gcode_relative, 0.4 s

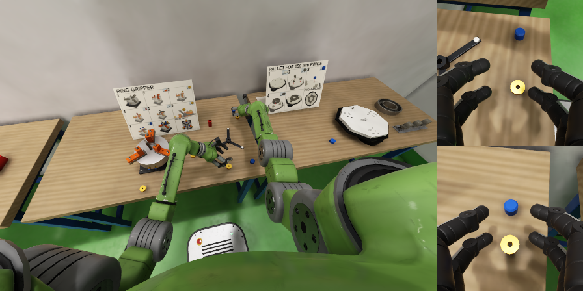R 797 -293 71, 76 14 -64, 18 -98 -1, 45, tips 18 -31 146, 18 31 146, -18 31 146, -18 -30 146. L 452 -124 112, 5 -74 -67, -100 -7 0, 45, tips 18 31 147, 18 -31 147, -18 -31 147, -18 31 147. Base. Camera 104 -16 741, 55 -11 -83, -21 -98 0

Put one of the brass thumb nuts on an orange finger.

T1 G91 G1 X-0.1 Y0.0 Z-0.5
T2 G91 G1 X-14.1 Y-25.7 Z-35.1 A0.3 B0.1 C-3.5 S45.6
